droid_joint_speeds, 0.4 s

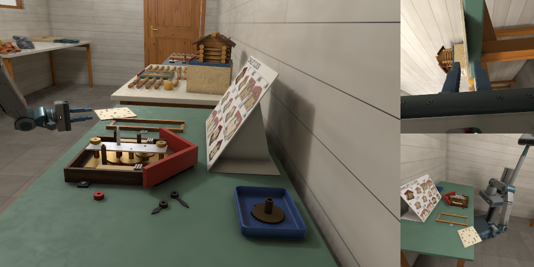R joints -70 75 -6 75 -110 73 65, 514 551 823, 100 8 -1, -1 0 -100, 22. Torso joints 497. Base. Camera 414 -680 1186, 41 84 -35, 91 -42 5

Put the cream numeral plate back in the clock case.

[0.05, 0.04, -0.02, -0.10, -0.02, -0.06, -0.04, 0.80, 0.000, 0.000, 0.000, 0.000]
